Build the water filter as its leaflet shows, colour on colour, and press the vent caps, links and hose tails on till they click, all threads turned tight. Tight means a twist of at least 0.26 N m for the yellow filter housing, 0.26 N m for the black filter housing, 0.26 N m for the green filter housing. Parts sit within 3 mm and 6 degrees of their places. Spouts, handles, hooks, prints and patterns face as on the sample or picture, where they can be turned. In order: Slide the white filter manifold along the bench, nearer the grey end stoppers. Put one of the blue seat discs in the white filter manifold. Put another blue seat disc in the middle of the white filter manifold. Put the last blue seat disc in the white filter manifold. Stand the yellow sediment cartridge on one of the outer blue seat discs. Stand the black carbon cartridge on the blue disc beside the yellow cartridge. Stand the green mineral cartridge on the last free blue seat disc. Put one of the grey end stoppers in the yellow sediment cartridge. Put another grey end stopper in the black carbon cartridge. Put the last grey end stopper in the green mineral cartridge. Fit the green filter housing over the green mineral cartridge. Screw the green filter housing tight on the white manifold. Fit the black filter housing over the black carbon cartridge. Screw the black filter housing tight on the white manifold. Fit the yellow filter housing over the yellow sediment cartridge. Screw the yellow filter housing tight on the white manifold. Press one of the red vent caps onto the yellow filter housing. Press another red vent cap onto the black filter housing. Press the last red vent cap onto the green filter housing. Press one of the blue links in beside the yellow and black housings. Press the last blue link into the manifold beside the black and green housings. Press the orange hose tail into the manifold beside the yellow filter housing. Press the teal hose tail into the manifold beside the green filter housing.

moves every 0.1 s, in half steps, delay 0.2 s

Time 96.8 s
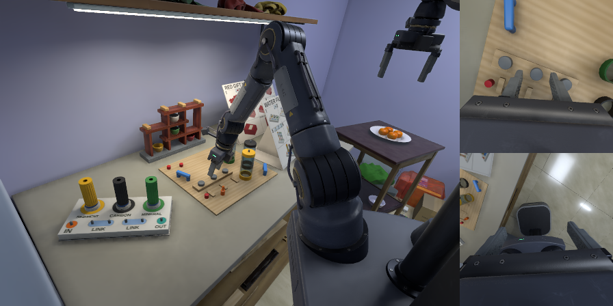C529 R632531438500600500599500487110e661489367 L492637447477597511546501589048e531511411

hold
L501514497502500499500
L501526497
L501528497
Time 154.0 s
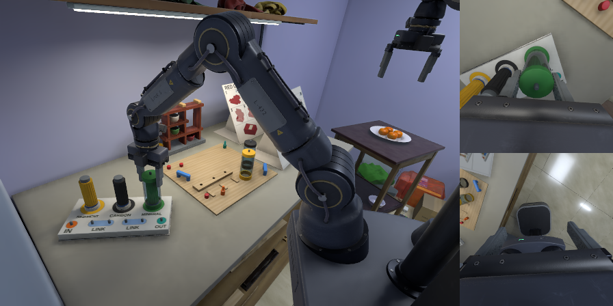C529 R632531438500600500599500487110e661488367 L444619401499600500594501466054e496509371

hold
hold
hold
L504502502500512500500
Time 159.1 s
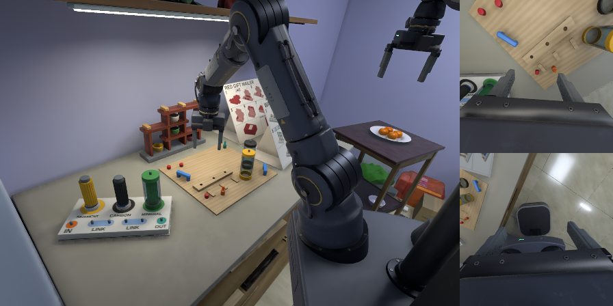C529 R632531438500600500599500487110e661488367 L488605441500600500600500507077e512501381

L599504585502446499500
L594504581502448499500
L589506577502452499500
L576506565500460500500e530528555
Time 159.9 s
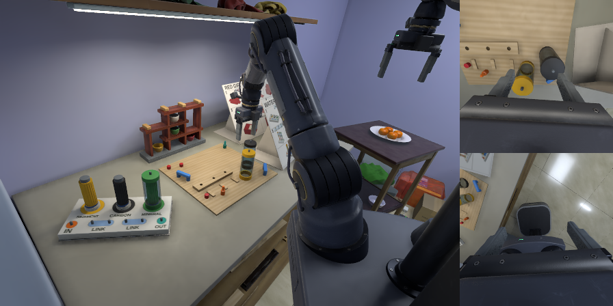C529 R632531438500600500599500487110e661488367 L526607475500600499571500570077e526510407

L510504508500494500500
L503500501
hold
hold
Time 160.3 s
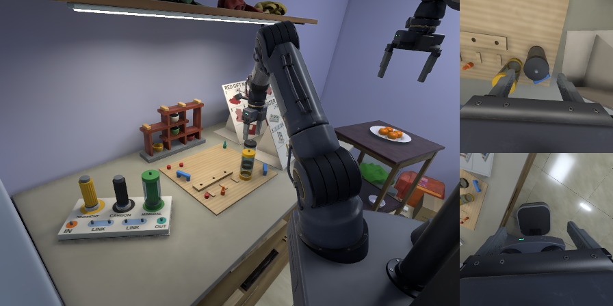C529 R632531438500600500599500487110e661488367 L530609478500600499566500575077e527512410

L501510497
L501524497
L501538497503500501500
L501544497
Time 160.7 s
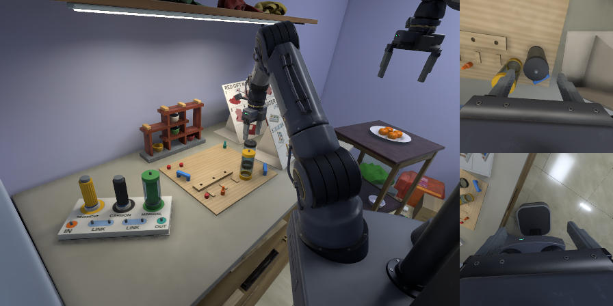C529 R632531438500600500599500487110e661488367 L530610478500600500566500575077e527512410

L501544497
L501538497
L501526497
L501518497
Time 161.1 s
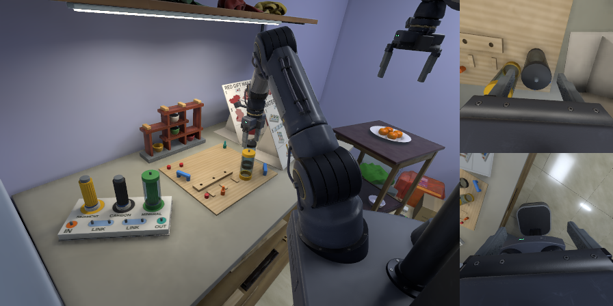C529 R632531438500600500599500487110e661488367 L529619478500600501566499575077e527515413

hold
L502502499
hold
hold
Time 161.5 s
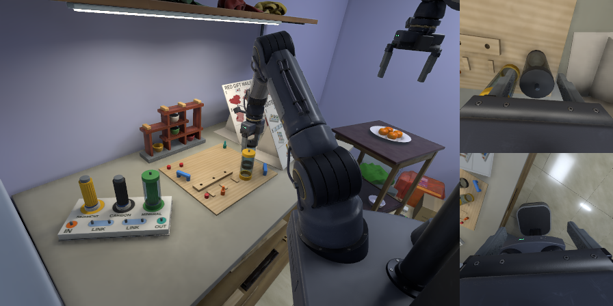C529 R632531438500600500599500487110e661488367 L529624478500600501566499575077e527517415

L501496497500500500473
hold
hold
hold
hold
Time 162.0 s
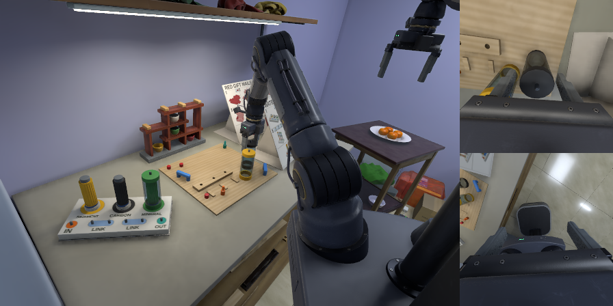C529 R632531438500600500599500487110e661488367 L529623478500600501566499575067e527517415

hold
L501496497
L498484497500498500496
L488468493500492500500
L465456485500478500500
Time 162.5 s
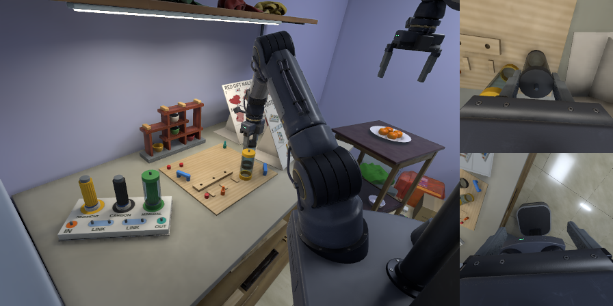C529 R632531438500600500599500487110e661488367 L529623478500600500566499575053e527517415

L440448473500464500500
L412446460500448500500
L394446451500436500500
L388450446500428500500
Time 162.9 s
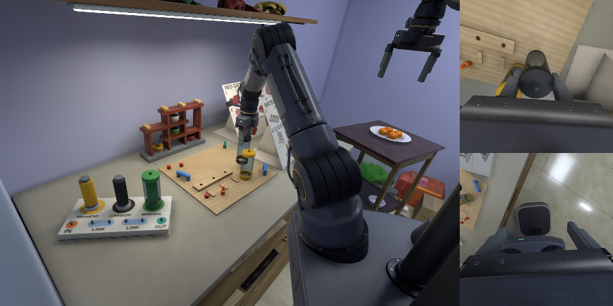C529 R632531438500600500599500487110e661488367 L520614474500600501550499586053e525513410

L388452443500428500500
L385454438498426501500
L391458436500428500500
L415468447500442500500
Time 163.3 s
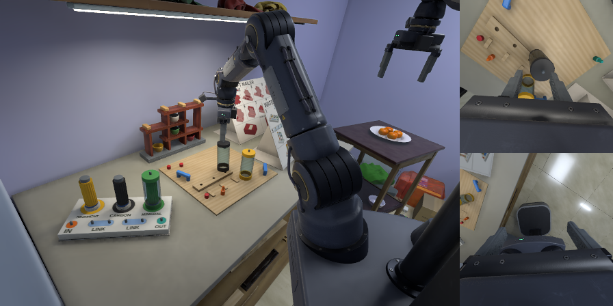C529 R632531438500600500599500487110e661488367 L496604463500600501501499600049e520506400

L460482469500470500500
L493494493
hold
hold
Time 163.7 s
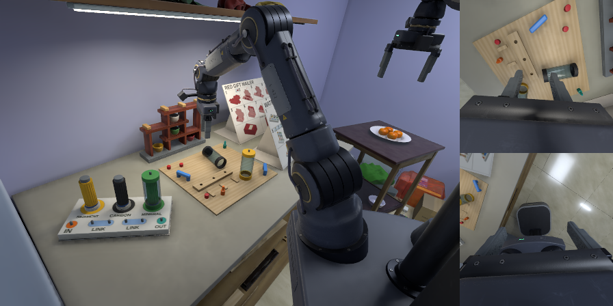C529 R632531438500600500599500487110e661488367 L482599455500600501468499595049e517504394

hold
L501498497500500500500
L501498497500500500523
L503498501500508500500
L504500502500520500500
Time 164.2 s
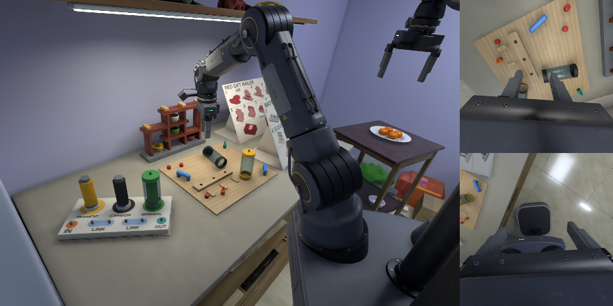C529 R632531438500600500599500487110e661488367 L482599455500600500468500595049e517504394

L503504508500536500500
L503510512500552500500
L503514515500564500500
L505516518501572502500
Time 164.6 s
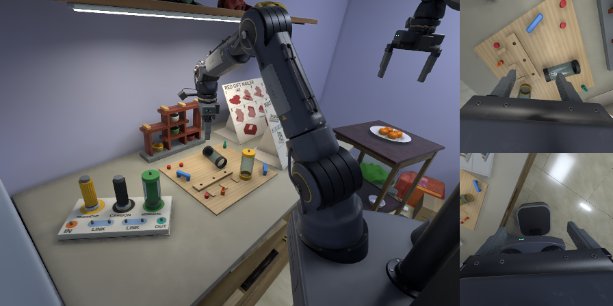C529 R632531438500600500599500487110e661488367 L482599456500600500481500598072e517505395

L505516518501576502500
L505516518500578500500
L504516519500578500500
L504516519500578500500
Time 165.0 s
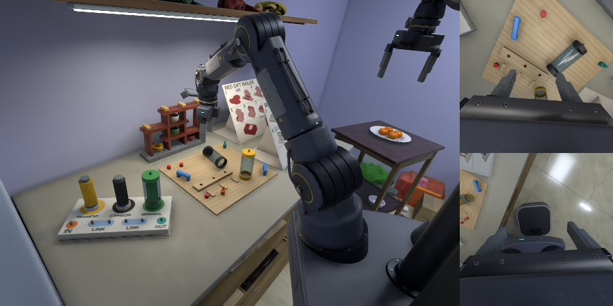C529 R632531438500600500599500487110e661488367 L483603460500600500532500595072e514508397

L504516519500580500500
L504516519500578500500
L504518519501578502500
L505518518501578502500
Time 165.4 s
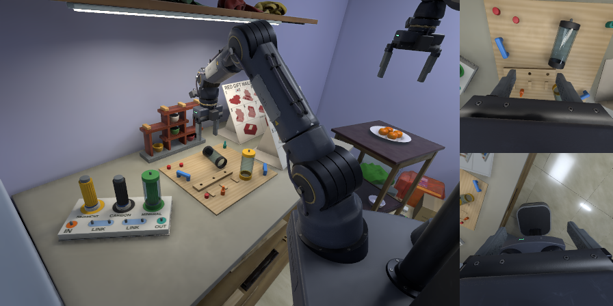C529 R632531438500600500599500487110e661488367 L483607465500600500578500563072e511513400

L505518518500580500500
L504516519500578500500
L504516519500576500500
L504518519500580500500
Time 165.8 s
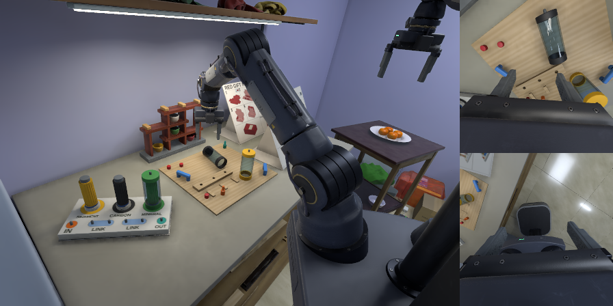C529 R632531438500600500599500487110e661488367 L484612469500600499600500505072e507519403

L504518519502580499500
L504518519502576499500
L505516518501576502500
L505518518501580502500e486532512
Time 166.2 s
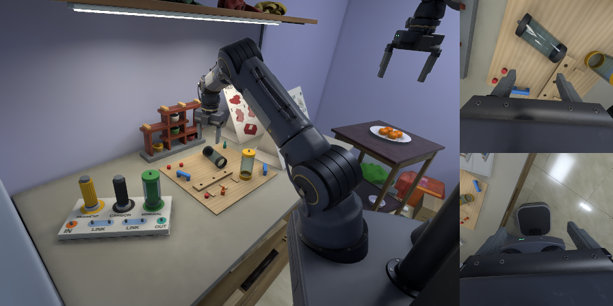C529 R632531438500600500599500487110e661488367 L484615474501600499590499456072e505524405

L505518518501580502500e486534512
L504518519500578500500
L504516519500578500500
L504516519500578500500
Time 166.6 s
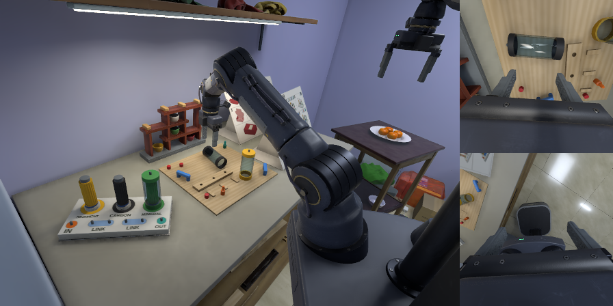C529 R632531438500600500599500487110e661489367 L485619478500600500553500415072e503530408

L504518519500578500500
L504518519500580500500
L504516519503578501500
L505516518503576501500
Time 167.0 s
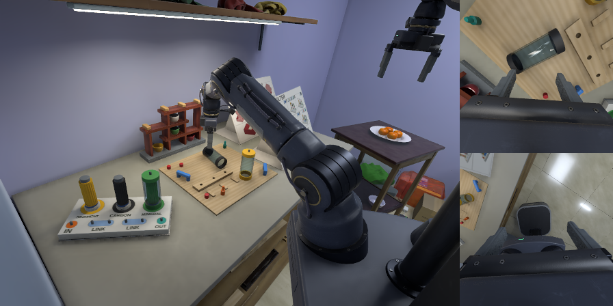C529 R632531438500600500599500487110e661489367 L485624482500600499499499400072e502537411

L504516517500572500500
L504514517500566500500
L505510514500554500500
L504508509501544502500
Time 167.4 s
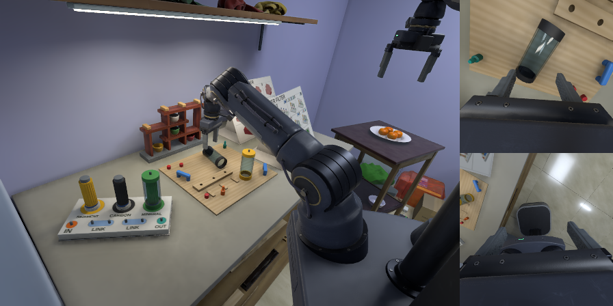C529 R632531438500600500599500487110e661489367 L486628487500600500447500415072e502543414

L502506506501532502500
L502504503500522500500
hold
L502498499
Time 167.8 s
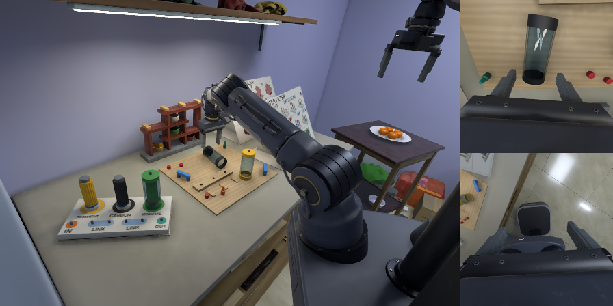C529 R632531438500600500599500487110e661489367 L486630489500600500422500437072e502547416

hold
hold
L502506499
L502516499503502501500
L502526499
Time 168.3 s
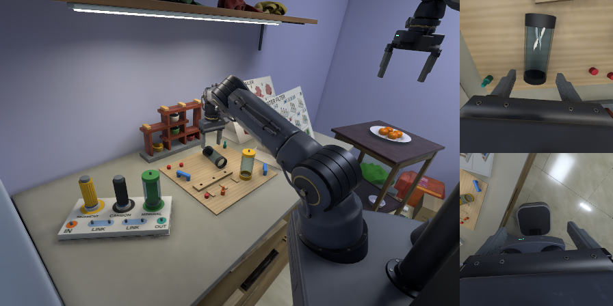C529 R632531438500600500599500487110e661489367 L486630490500600499419500441072e502548417

L501528497500500500500
L502532499
L502532499
L501530497
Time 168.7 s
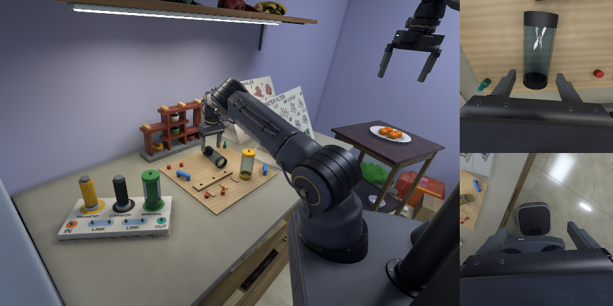C529 R632531438500600500599500487110e661489367 L486635490500600500419500441072e502551417

L501524497
L503518498
L502510499
L501504497
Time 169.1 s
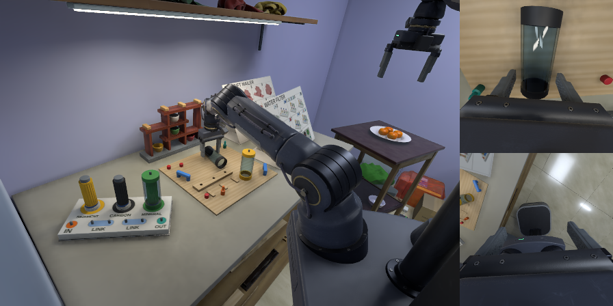C529 R632531438500600500599500487110e661489367 L486642490500600500419500441072e502555418

hold
L503498498
hold
hold
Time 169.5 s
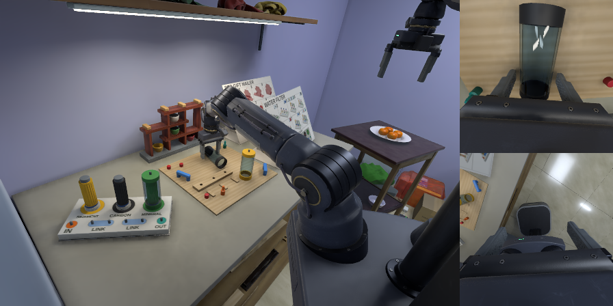C529 R632531438500600500599500487110e661489367 L486644490500600500419500441072e502556418

hold
L502498496500500500476
hold
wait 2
L502496499
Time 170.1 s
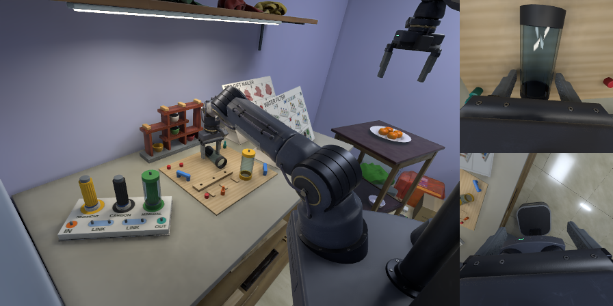C529 R632531438500600500599500487110e661489367 L486644490500600500419500441062e502556418

hold
L502496499500500500494
hold
L501490497
L502476496
L501458497504496502500
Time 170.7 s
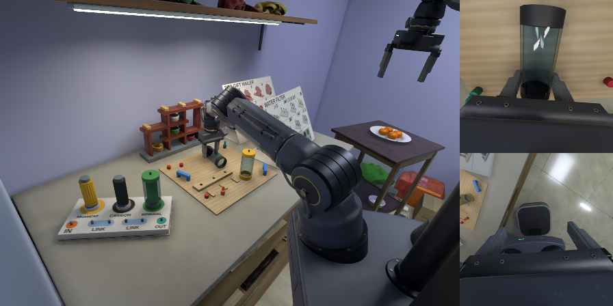C529 R632531438500600500599500487110e661489367 L486644490500600500419500441053e503556419

L499442498509490506500
L492438496512484511500e491438472
L486442490517478515500e489432466
L478454481521474520500e493428461
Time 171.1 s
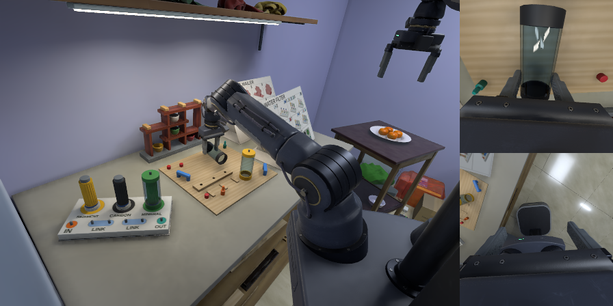C529 R632531438500600500599500487110e661489367 L486635490497600504422500437053e501546415

L467462469521470524500
L459466461521466527500
L451466453523462530500
L448468448523460533500
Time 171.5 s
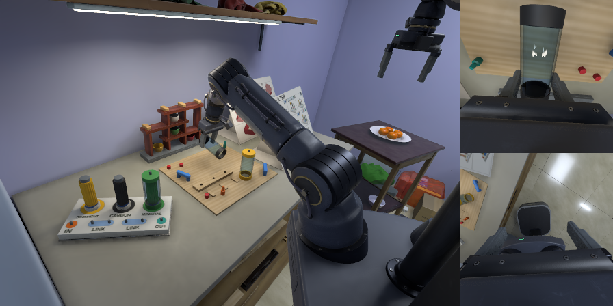C529 R632531438500600500599500487110e661488367 L481627487482597515434499425053e500534408

L444468443519460535500
L443472442516460538500
L441472439514460539500
L442474436512460538500
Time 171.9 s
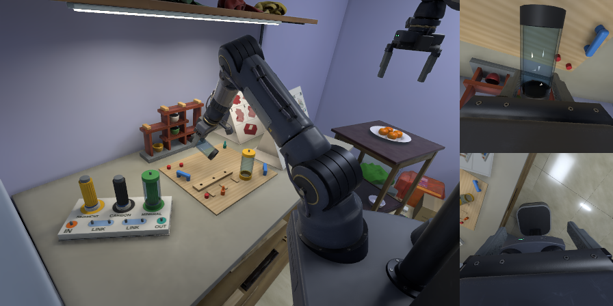C529 R632531438500600500599500487110e661488367 L468620475452586520460499408053e510518405

L442476436510460539500
L442478433507458542500
L445480433504460541500
L447480432499460542500e508536536
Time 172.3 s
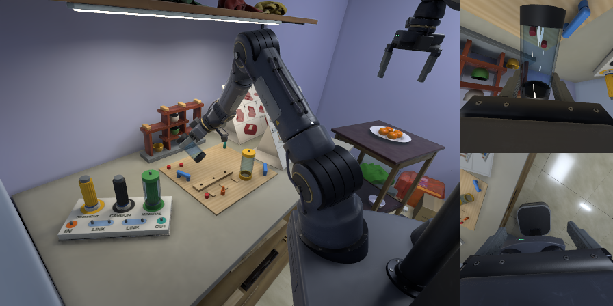C529 R632531438500600500599500487110e661488367 L457616463429570511484499401053e516516407

L448484434497460541500
L453490435495460539500
L459500441493464536500
L464512444490466536500
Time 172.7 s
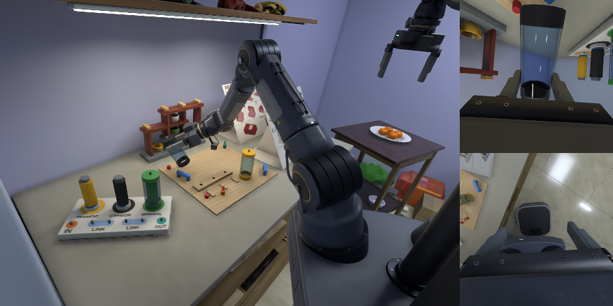C529 R632531438500600500599500487110e661488367 L445612450412546488513499401053e518523414

L469524451488468532500
L475532459488470528500
L482532466490474524500
L490528475492480520500
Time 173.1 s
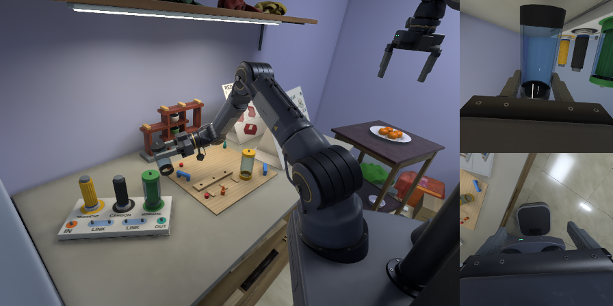C529 R632531438500600500599500487110e661488367 L437615439409521464537500407053e517539423

L496522483491482516500
L500514490493486512500
L503506493496492508500
L502500496496496505500
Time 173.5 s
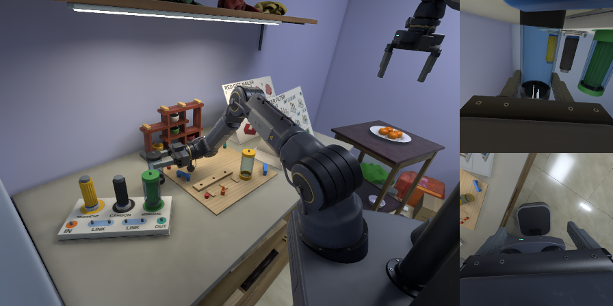C529 R632531438500600500599500487110e661488367 L434622434415503447553500415053e515559427

hold
hold
hold
L501504497502500499500
